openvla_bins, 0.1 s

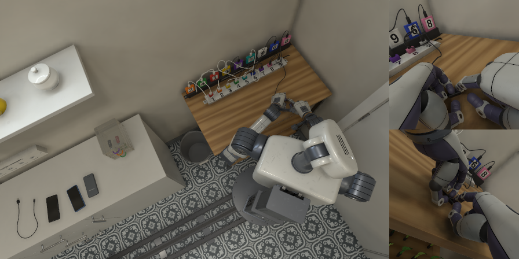R 598 -125 1490, 6 -3 100, -32 -95 -1, 0, tips 33 78 94, 29 111 121, 6 40 64, -10 37 59, -22 37 54. L 552 -166 1503, 57 13 81, -8 99 -11, 4, tips 17 -33 107, 18 -61 108, 6 -43 74, -10 -40 66, -21 -39 60. Base. Camera 2256, -13 -31 -94

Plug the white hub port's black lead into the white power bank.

128 128 129 128 128 128 0 128 128 128 128 127 129 128 128 128 128 128 128 128 128 128 128 128 128 128 128 128 13 128 128 128 128 128 128 128 128 128 128 128 128 128 128 128 128 128 128
